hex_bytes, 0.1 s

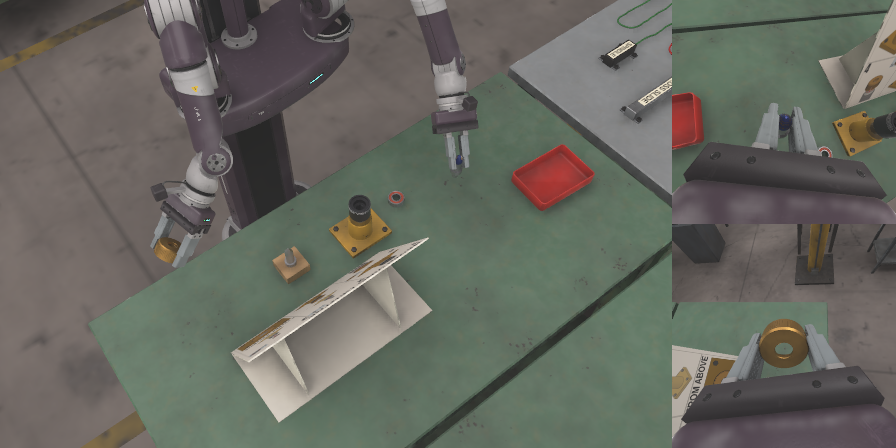R -392 1137 674, -49 67 -55, -75 -1 66, 58. L 225 1212 937, 10 67 -74, -99 -1 -15, 19. Base. Camera 1379, -4 84 54, 100 5 0

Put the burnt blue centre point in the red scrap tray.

8008008008008008007DC7C26C98128847E1796FFF800800800
